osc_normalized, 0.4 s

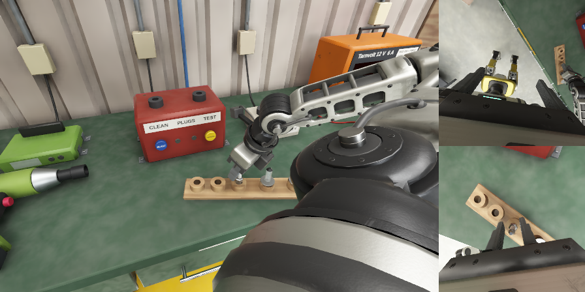R 261 -442 66, 37 -5 -93, -15 -99 0, 32. L 276 -45 432, 0 0 -100, 0 -100 0, 110. Camera 86 -73 460, 42 -67 -61, -85 -53 0

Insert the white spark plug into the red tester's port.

[0.002, 0.000, 0.010, 0.000, 0.000, 0.000, 1.00, 0.000, 0.000, 0.000, 0.000, 0.000, 0.000, -1.00]
